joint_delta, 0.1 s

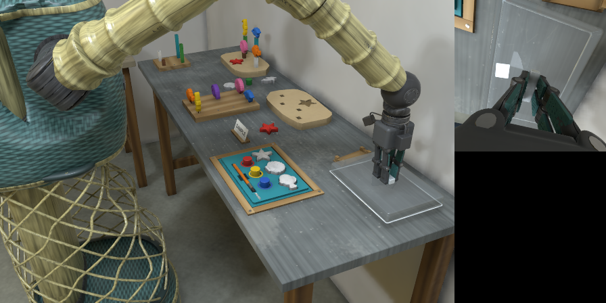R joints 128 25 6 83 -28 -47 84, 839 -433 848, 0 0 -100, 99 16 0, 17. Torso joints 572. Base. Camera 262 -1276 1497, 16 84 -52, 98 -21 -4

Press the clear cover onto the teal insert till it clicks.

R515498498500505485497494 B500500500
